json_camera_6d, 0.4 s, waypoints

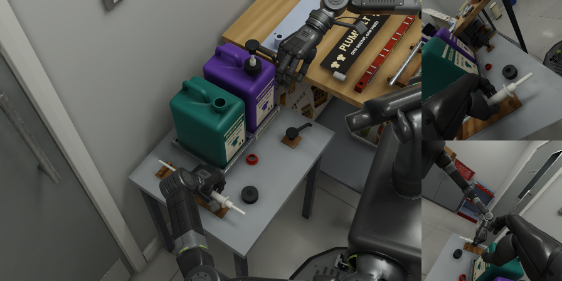R 209 -155 1324, -21 81 55, -68 28 -67, 50, tips 15 15 124, 24 79 126, 6 79 125, -9 41 66, -22 40 59. L 6 154 1498, 7 54 84, -61 69 -39, 16, tips 16 -31 124, 24 -63 125, 6 -62 126, -10 -43 56, -22 -42 51. Base. Camera 1397, -8 -55 -83
{"right": {"position": [0.209, -0.155, 1.324], "rotation": [0.699, 0.517, -0.494, -0.684, 0.282, -0.673], "gripper": 0.050, "thumb": [0.015, 0.015, 0.124], "index": [0.024, 0.079, 0.126], "middle": [0.006, 0.079, 0.125], "ring": [-0.009, 0.041, 0.066], "little": [-0.022, 0.040, 0.059]}, "left": {"position": [0.006, 0.154, 1.498], "rotation": [0.787, 0.486, -0.381, -0.614, 0.685, -0.392], "gripper": 0.016, "thumb": [0.016, -0.031, 0.124], "index": [0.024, -0.063, 0.125], "middle": [0.006, -0.062, 0.126], "ring": [-0.010, -0.043, 0.056], "little": [-0.022, -0.042, 0.051]}, "base": [0.000, 0.000, 0.000]}

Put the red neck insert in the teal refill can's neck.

{"right": {"position": [0.209, -0.155, 1.324], "rotation": [0.699, 0.517, -0.494, -0.684, 0.282, -0.673], "gripper": 0.050, "thumb": [0.015, 0.014, 0.124], "index": [0.024, 0.079, 0.126], "middle": [0.006, 0.080, 0.125], "ring": [-0.009, 0.041, 0.065], "little": [-0.021, 0.040, 0.059]}, "left": {"position": [0.007, 0.161, 1.509], "rotation": [0.787, 0.486, -0.379, -0.613, 0.686, -0.392], "gripper": 0.002, "thumb": [0.016, -0.048, 0.120], "index": [0.023, -0.055, 0.122], "middle": [0.005, -0.054, 0.122], "ring": [-0.010, -0.043, 0.056], "little": [-0.022, -0.042, 0.051]}, "base": [0.000, 0.000, 0.000]}
